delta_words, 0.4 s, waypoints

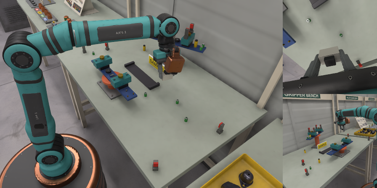R 116 599 792, 6 98 -17, 94 0 33, 49. Base. Camera 787, 0 67 74, 100 0 0

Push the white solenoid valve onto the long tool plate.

R left 160 up 9 away 74 ccw 9 close 10 B500500500
